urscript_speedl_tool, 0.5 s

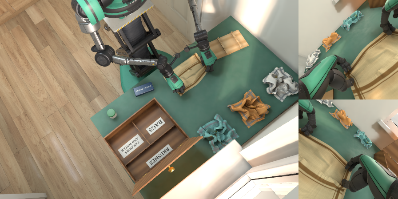R 4 1386 571, -2 100 2, 68 3 -73, 32, tips 15 23 124, 24 70 125, 6 70 125, -10 40 66, -21 39 60. L 176 1387 695, -1 100 3, -49 -4 87, 25, tips 16 -28 124, 24 -69 125, 6 -68 124, -10 -41 61, -22 -40 55. Base. Camera 2203, -11 93 34, 99 12 0

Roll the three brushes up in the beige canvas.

speedl(in_tool([-0.001, 0.011, -0.005, 0.00, 0.00, 0.00]), a=5) # right
rq_move(109) # right
set_thumb([0.000, -0.021, 0.000]) # right
set_index([0.000, 0.023, 0.000]) # right
set_middle([0.000, 0.022, 0.000]) # right
set_ring([0.000, 0.000, 0.000]) # right
set_little([0.000, 0.000, 0.000]) # right
speedl(in_tool([0.000, -0.010, 0.000, 0.00, 0.00, 0.00]), a=5) # left
rq_move(207) # left
set_thumb([0.000, -0.003, -0.001]) # left
set_index([0.000, 0.002, -0.001]) # left
set_middle([0.000, 0.002, 0.000]) # left
set_ring([-0.001, -0.003, -0.007]) # left
set_little([-0.001, -0.002, -0.005]) # left
set_base([0.000, 0.000, 0.000])
